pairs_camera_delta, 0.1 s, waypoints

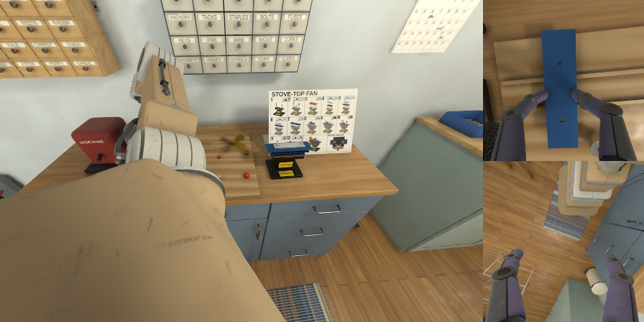R 331 286 80, 0 74 67, -42 -61 67, 126, tips 0 -74 146, 0 74 147. L -335 -104 814, -2 54 84, 100 0 2, 37, tips 0 21 145, 0 -33 146. Base. Head 65 42. Camera 521, 0 -74 -67

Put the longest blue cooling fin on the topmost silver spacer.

R: position x=+0 y=+0 z=+0 index index_x=+0 index_y=+0 index_z=+0 | L: position x=+9 y=-24 z=-13 rotation rx=+0.0 ry=+1.4 rz=+1.7 grip=-14 thumb thumb_x=+0 thumb_y=-11 thumb_z=-3 index index_x=+0 index_y=+18 index_z=-4 | base forward=+0 left=+0 turn_left=+0.0 | head pan=-0.5 tilt=+0.1
